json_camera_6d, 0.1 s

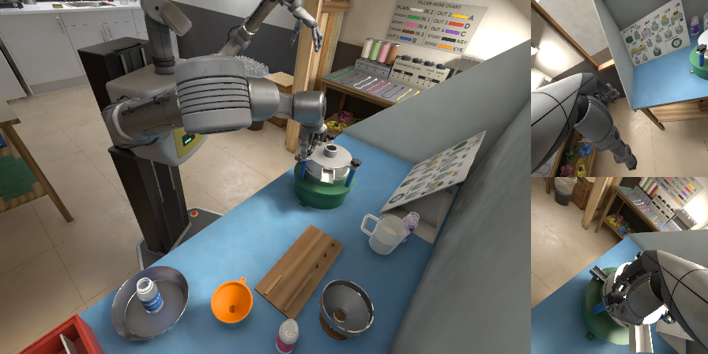R 142 -87 857, -8 77 63, 51 -52 69, 23, tips 15 30 134, 25 69 135, 6 69 134, -11 46 60. L 171 -587 1121, -7 76 65, -95 -25 19, 104, tips 9 10 133, 25 -112 135, 7 -113 135, -11 -113 131. Base. Camera 1464, 7 -76 -65
{"right": {"position": [0.142, -0.087, 0.857], "rotation": [-0.858, -0.375, 0.352, 0.509, -0.518, 0.688], "gripper": 0.023, "thumb": [0.015, 0.030, 0.134], "index": [0.025, 0.069, 0.135], "middle": [0.006, 0.069, 0.134], "ring": [-0.011, 0.046, 0.060]}, "left": {"position": [0.171, -0.587, 1.121], "rotation": [-0.300, 0.601, -0.741, -0.951, -0.246, 0.185], "gripper": 0.104, "thumb": [0.009, 0.010, 0.133], "index": [0.025, -0.112, 0.135], "middle": [0.007, -0.113, 0.135], "ring": [-0.011, -0.113, 0.131]}, "base": [0.000, 0.000, 0.000]}

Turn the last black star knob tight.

{"right": {"position": [0.141, -0.087, 0.856], "rotation": [-0.658, -0.516, 0.548, 0.749, -0.379, 0.543], "gripper": 0.008, "thumb": [0.017, 0.059, 0.123], "index": [0.023, 0.052, 0.129], "middle": [0.006, 0.056, 0.129], "ring": [-0.011, 0.046, 0.060]}, "left": {"position": [0.171, -0.587, 1.121], "rotation": [-0.300, 0.601, -0.741, -0.951, -0.246, 0.185], "gripper": 0.104, "thumb": [0.009, 0.010, 0.133], "index": [0.025, -0.112, 0.135], "middle": [0.007, -0.113, 0.135], "ring": [-0.011, -0.113, 0.131]}, "base": [0.000, 0.000, 0.000]}
